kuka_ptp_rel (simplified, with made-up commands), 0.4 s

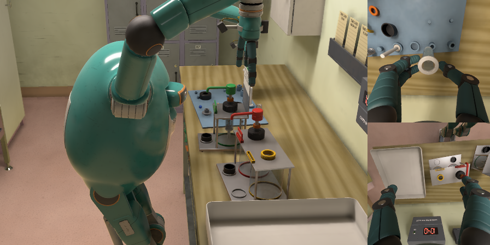R joints 5 139 33 86 139 -108 -67, 342 -352 450, 0 0 -100, 0 100 0, 126, tips 0 -75 146, 12 74 147, -12 74 147. L joints 112 84 -118 69 -62 74 88, 500 528 145, 1 0 -100, 2 100 0, 36, tips 0 28 146, 12 -25 147, -12 -25 147. Torso joints 470. Base. Camera 128 -1537 868, 3 90 -43, 100 -4 0

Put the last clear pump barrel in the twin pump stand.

L: PTP_REL {A1 0.60, A2 0.16, A3 0.18, A4 -0.12, A5 -0.14, A6 0.82, A7 0.02}
L: GRIP(15.2)
L: SET_thumb({thumb_x 0.0, thumb_y -7.3, thumb_z -2.2})
L: SET_index({index_x 0.0, index_y 5.1, index_z -1.2})
L: SET_middle({middle_x 0.0, middle_y 4.6, middle_z -1.2})
